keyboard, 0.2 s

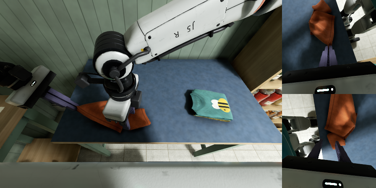R -43 371 156, 1 100 -1, 24 0 97, 50. L -269 386 213, 42 91 0, -16 8 -99, 3. Base. Head 0 54. Camera 480, 0 81 58, 100 0 0

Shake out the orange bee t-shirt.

R> a13 f8 s2 e1 L> x3
